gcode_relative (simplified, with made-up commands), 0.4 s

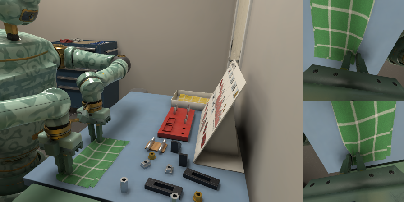R 448 -195 14, 1 0 -100, 100 -1 1, 16. L 446 -10 14, 4 -1 -100, -100 1 -4, 17. Base. Camera 828 -614 430, -25 90 -36, 96 28 2

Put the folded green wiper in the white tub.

T1 G91 G1 X6.8 Y0.1 Z0.2 A0.0 B0.0 C0.1 S9.3
T2 G91 G1 X1.8 Y-0.9 Z0.7 A0.0 B-0.2 C-0.1 S9.3
